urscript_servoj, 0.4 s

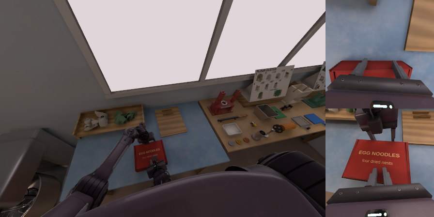R joints -20 13 -54 93 42 -27 8, 331 -14 87, 67 10 -73, 15 -99 0, 16. L joints 25 0 -37 52 -38 -56 67, 486 -15 52, 8 -17 -98, -6 -98 17, 72. Torso joints 936. Base. Head -16 50. Camera 127 -21 863, 62 -18 -77, -27 -96 0
servoj([-0.3439, 0.2228, -0.9433, 1.6234, 0.7364, -0.4785, 0.1476]) # right
rq_move(218) # right
servoj([0.4321, 0.0005, -0.6481, 0.9025, -0.6599, -0.9772, 1.1672]) # left
rq_move(88) # left
set_torso([0.936])
set_base([0.000, 0.000, 0.0000])
set_head([-0.2785, 0.8739])

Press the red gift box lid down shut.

servoj([-0.3385, 0.2148, -0.9374, 1.5802, 0.7165, -0.4553, 0.1729]) # right
servoj([0.4301, 0.0007, -0.6452, 0.9001, -0.6606, -0.9698, 1.1665]) # left
set_base([0.000, 0.000, 0.0001])
